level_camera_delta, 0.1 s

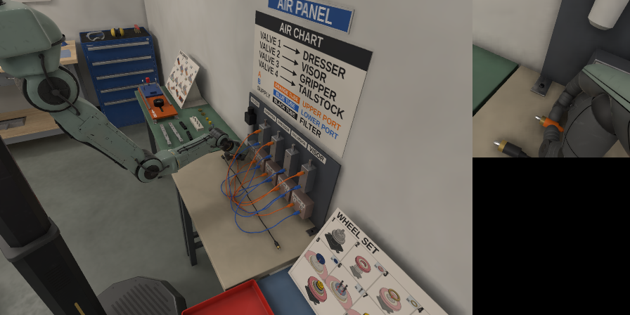R -4 880 1162, -15 95 28, 90 1 44, 0, tips 22 43 128, 24 68 130, 8 53 77, -14 50 68. Base. Camera 889, 0 60 80, 100 -1 0

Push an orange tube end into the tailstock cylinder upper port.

R488487490500500500500t502506498i501493497m500500500r500500500 B500500500
